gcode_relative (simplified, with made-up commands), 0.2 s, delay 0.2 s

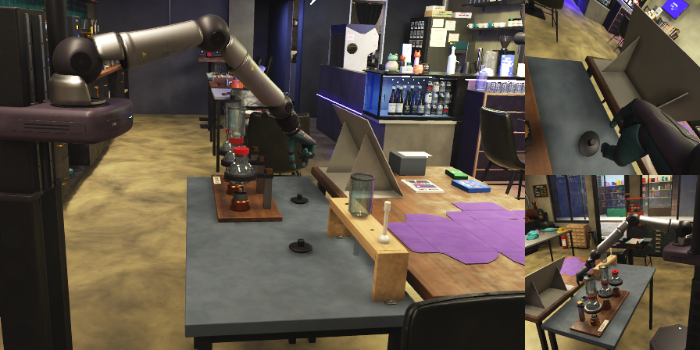R 615 467 134, 0 -1 -100, 69 73 -1, 18, tips 15 24 125, 15 70 126, 7 44 74, -10 40 66, -21 39 60. Base. Camera 597 -1229 544, -6 96 -26, 100 7 3

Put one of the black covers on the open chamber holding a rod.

G91 G1 X0.2 Y-0.4 Z-15.9 A0.0 B0.0 C-0.2 S16.9
